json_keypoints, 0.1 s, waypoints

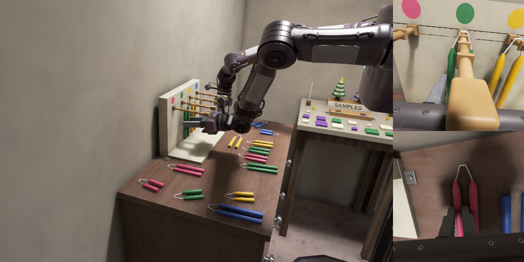R 656 -257 17, 5 23 -97, 0 -97 -23, 12. L 690 35 106, 99 1 -17, 1 -100 0, 39. Base. Camera 301 953 501, 33 -86 -40, -93 -37 3
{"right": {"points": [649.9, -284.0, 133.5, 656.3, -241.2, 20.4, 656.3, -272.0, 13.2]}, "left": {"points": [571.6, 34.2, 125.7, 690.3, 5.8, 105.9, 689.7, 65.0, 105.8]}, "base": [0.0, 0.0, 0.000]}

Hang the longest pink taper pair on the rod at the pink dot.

{"right": {"points": [650.8, -284.1, 133.2, 656.0, -246.8, 18.8, 656.3, -266.6, 14.1]}, "left": {"points": [572.3, 33.7, 125.7, 691.1, -1.8, 106.2, 690.3, 71.5, 105.9]}, "base": [-0.1, -0.6, -0.001]}
